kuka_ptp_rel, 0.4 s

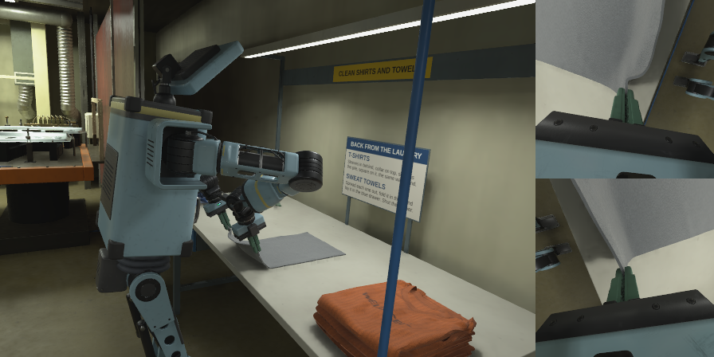R joints 94 28 -126 132 -141 75 29, 313 -120 889, 38 1 -92, 92 -1 38, 3. L joints 49 46 -79 136 -152 82 173, 309 130 894, 38 -19 -91, -92 0 -39, 3. Torso joints 517. Base. Camera -308 -1213 1404, 50 84 -20, 86 -50 6

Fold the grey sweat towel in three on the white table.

R: PTP_REL {A1 -5.67, A2 -1.33, A3 -2.11, A4 -0.56, A5 -0.51, A6 -1.32, A7 1.79}
R: GRIP(0.0)
L: PTP_REL {A1 -13.70, A2 -1.47, A3 7.02, A4 -0.75, A5 -1.54, A6 1.85, A7 -4.80}
L: GRIP(2.5)
